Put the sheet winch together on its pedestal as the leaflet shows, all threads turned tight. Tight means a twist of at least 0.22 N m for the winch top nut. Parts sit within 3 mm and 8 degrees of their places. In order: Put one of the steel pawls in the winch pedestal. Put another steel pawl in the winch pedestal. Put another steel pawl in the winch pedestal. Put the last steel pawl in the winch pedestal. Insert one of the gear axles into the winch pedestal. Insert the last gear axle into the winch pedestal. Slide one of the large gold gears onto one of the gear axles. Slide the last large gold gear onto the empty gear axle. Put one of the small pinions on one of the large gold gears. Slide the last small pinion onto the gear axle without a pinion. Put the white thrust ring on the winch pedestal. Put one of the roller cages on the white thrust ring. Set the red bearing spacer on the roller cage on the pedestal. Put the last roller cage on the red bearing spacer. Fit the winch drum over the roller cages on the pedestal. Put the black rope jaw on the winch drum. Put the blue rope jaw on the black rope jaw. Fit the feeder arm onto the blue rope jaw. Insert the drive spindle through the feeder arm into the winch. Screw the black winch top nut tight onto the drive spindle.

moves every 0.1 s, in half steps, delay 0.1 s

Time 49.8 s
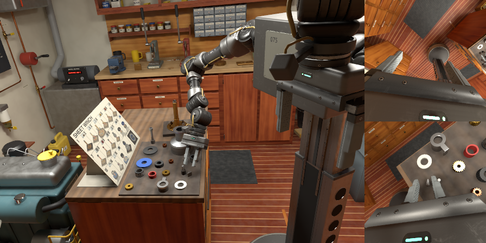C526 R492678497469578446413500549032e506597595 L545559342500600500461500592110e607484355

R499504501
hold
hold
R500500500
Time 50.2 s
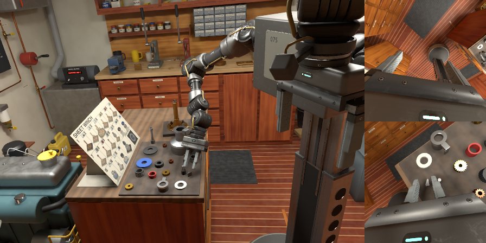C526 R492679497469578445413499549032e506597595 L545559342500600500461500592110e607484355

hold
hold
R500502500500500500486
R500512503
R500522503
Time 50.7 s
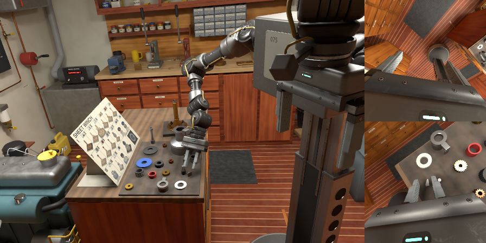C526 R492680497469578445413499549032e506598595 L545559342500600500461500592110e607484355

R500528503
R499528501
R500520500
R500512500500500500489
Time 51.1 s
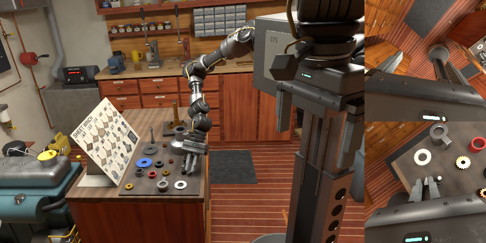C526 R492685498469578445413499549018e507601593 L545559342500600500461500592110e607484355

hold
hold
hold
R500504500500500500496
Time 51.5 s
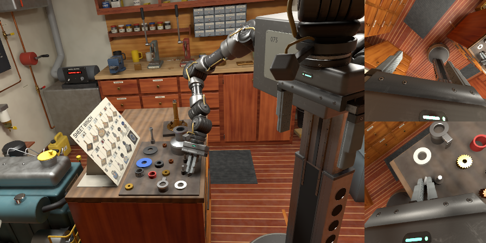C526 R492686498469577445413500549010e507601593 L545559342500600500461500592110e607484355

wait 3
R500500500501500499500
R501486501
R500466503500502500500
R497436508500508500500
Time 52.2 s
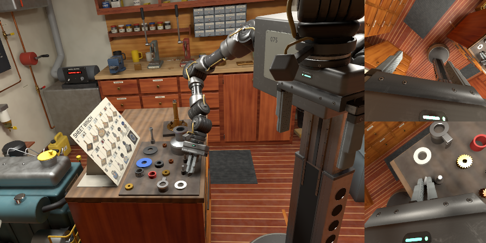C526 R492684498469578446413500549010e507599594 L545560342500600500461500592110e607484355

R494414517500514500500
R489404535500526500500
R484406550500536500500
R480416569500546500500
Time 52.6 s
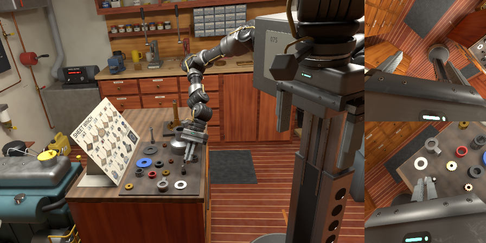C526 R490666503461578451421500562010e507589602 L545559342500600500461500592110e607484355

R473426583500552500500e513440543
R473442597500556500500e516440540
R471454604500558500500e517442539
R471468609500560500500e515446533
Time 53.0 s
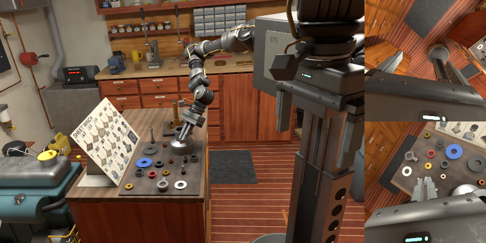C526 R485652522446578468450500586010e511576611 L545560342500600500461500592110e607484355

R471480612501558501500e504444519
R474492610501556501500e491452503
R476498605501554499500e471462486
R477506607501554499500e460470475
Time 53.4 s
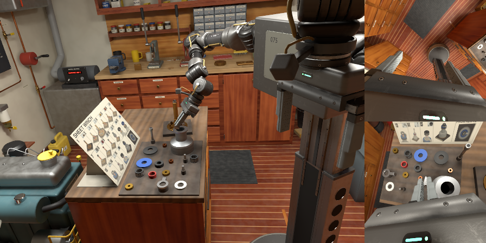C526 R479647544437577492489501599010e510566613 L545559342500600500461500592110e607484355

R474514615503556500500e463476475
R472520622503558500500e478486485
R474524624501560499500e493492496
R476532624501560499500
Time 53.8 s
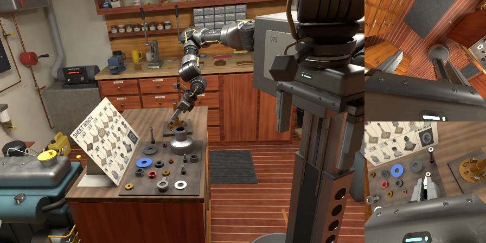C526 R474649567439578517528501596010e506562611 L545560342500600500461500592110e607484355

R479536618501558499500
R481544611501558499500
R483550604501558499500
R486558596501556499500
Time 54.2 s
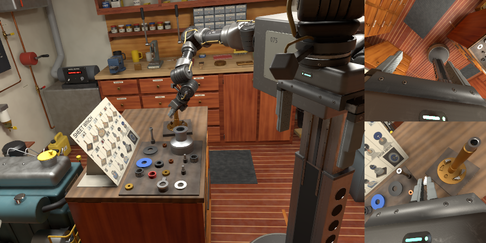C526 R469657591452578541566501576010e507564611 L545559342500600500461500592110e607484355

R487564586501552499500
R491566566500542500500
R494562544500528500500
R498552524500514500500
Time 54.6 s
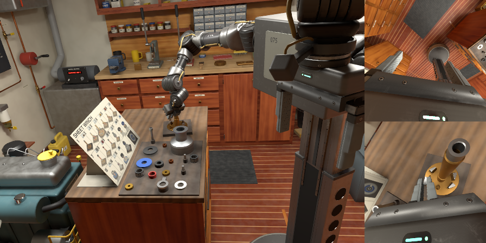C526 R466671607469578555587500549010e503570606 L545559342500600500461500592110e607484355

R500536508
R501520501
R501508499
hold
